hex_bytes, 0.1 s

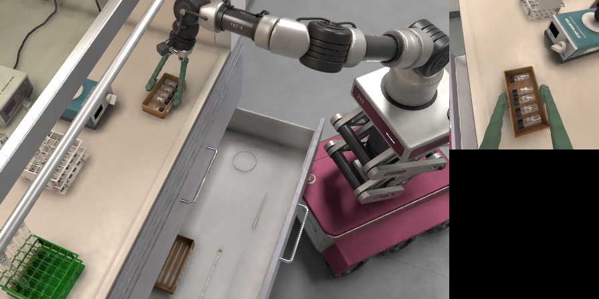R -182 1115 915, -35 88 -31, -86 -17 48, 71. Camera 1673, -1 84 55, 100 1 0

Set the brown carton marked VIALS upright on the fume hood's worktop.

8007FD8048097FA80309E
